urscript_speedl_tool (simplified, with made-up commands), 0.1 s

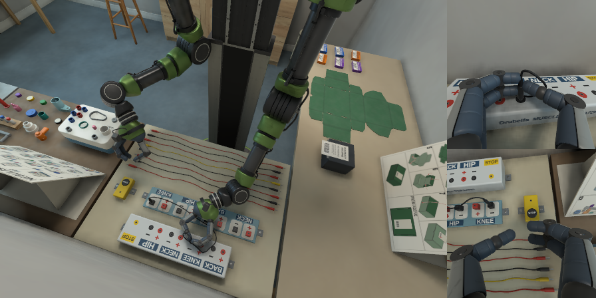R -296 683 357, -15 81 -56, -96 1 27, 17, tips 0 -18 129, 12 16 131, -12 17 131. L -65 739 89, -42 7 -91, -91 4 42, 2, tips 0 9 127, 12 -9 130, -12 -10 131. Base. Camera 810, 5 85 52, 100 -6 0

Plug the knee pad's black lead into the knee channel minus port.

right: speedl(in_tool([0.000, 0.000, 0.000, 0.00, 0.00, 0.00]), a=5)
right: rq_move(221)
right: set_thumb([0.000, 0.000, 0.000])
right: set_index([0.000, 0.000, 0.000])
right: set_middle([0.000, 0.000, 0.000])
left: speedl(in_tool([-0.005, -0.007, -0.008, 0.00, 0.00, 0.00]), a=5)
left: rq_move(255)
left: set_thumb([0.000, 0.000, 0.000])
left: set_index([0.000, 0.000, 0.000])
left: set_middle([0.000, 0.000, 0.000])
set_base([0.000, 0.000, 0.00])
